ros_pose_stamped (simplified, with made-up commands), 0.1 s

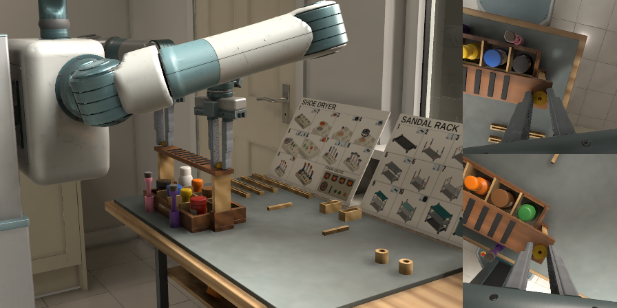R 426 -62 186, 0 0 -100, 35 -94 0, 26. L 427 266 187, 0 -1 -100, -35 94 -1, 26. Base. Camera -323 -1366 541, 50 84 -22, 86 -52 -1
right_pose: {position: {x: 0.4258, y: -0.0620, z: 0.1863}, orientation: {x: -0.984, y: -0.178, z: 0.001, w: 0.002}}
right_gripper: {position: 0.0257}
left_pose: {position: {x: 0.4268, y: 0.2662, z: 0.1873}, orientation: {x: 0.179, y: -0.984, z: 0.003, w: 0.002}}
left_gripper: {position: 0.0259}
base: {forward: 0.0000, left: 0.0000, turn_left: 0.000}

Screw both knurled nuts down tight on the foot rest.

right_pose: {position: {x: 0.4257, y: -0.0620, z: 0.1856}, orientation: {x: -0.992, y: 0.126, z: 0.001, w: 0.002}}
right_gripper: {position: 0.0156}
left_pose: {position: {x: 0.4267, y: 0.2664, z: 0.1873}, orientation: {x: -0.125, y: -0.992, z: 0.005, w: -0.001}}
left_gripper: {position: 0.0159}
base: {forward: 0.0000, left: -0.0001, turn_left: 0.000}
